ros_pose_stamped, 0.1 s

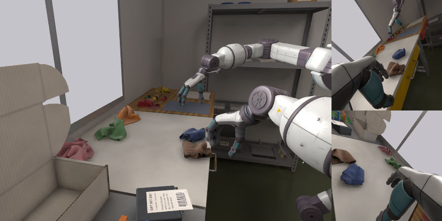R 753 -280 942, 0 0 -100, 82 57 0, 100, tips 21 -2 154, 30 118 155, 6 118 155. L 584 192 920, 11 -10 -99, -75 64 -15, 55, tips 21 -20 153, 30 -96 155, 5 -96 155. Base. Camera 636 895 1273, 21 -93 -31, -97 -23 1
right_pose: {position: {x: 0.7526, y: -0.2798, z: 0.9419}, orientation: {x: 0.465, y: 0.886, z: 0.001, w: 0.001}}
right_gripper: {position: 0.1004}
right_thumb: {thumb_x: 0.0208, thumb_y: -0.0025, thumb_z: 0.1535}
right_index: {index_x: 0.0301, index_y: 0.1181, index_z: 0.1548}
right_middle: {middle_x: 0.0056, middle_y: 0.1185, middle_z: 0.1548}
left_pose: {position: {x: 0.5837, y: 0.1916, z: 0.9197}, orientation: {x: -0.417, y: 0.906, z: -0.069, w: 0.031}}
left_gripper: {position: 0.0553}
left_thumb: {thumb_x: 0.0208, thumb_y: -0.0202, thumb_z: 0.1531}
left_index: {index_x: 0.0300, index_y: -0.0958, index_z: 0.1550}
left_middle: {middle_x: 0.0054, middle_y: -0.0960, middle_z: 0.1546}
base: {forward: 0.0000, left: 0.0000, turn_left: 0.000}

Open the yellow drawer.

right_pose: {position: {x: 0.7602, y: -0.2800, z: 0.9420}, orientation: {x: 0.465, y: 0.885, z: 0.001, w: 0.002}}
right_gripper: {position: 0.1001}
right_thumb: {thumb_x: 0.0209, thumb_y: -0.0024, thumb_z: 0.1536}
right_index: {index_x: 0.0300, index_y: 0.1184, index_z: 0.1548}
right_middle: {middle_x: 0.0056, middle_y: 0.1187, middle_z: 0.1548}
left_pose: {position: {x: 0.5842, y: 0.1915, z: 0.9195}, orientation: {x: -0.417, y: 0.906, z: -0.069, w: 0.030}}
left_gripper: {position: 0.0557}
left_thumb: {thumb_x: 0.0210, thumb_y: -0.0200, thumb_z: 0.1531}
left_index: {index_x: 0.0300, index_y: -0.0960, index_z: 0.1550}
left_middle: {middle_x: 0.0055, middle_y: -0.0953, middle_z: 0.1545}
base: {forward: -0.0061, left: 0.0000, turn_left: 0.000}
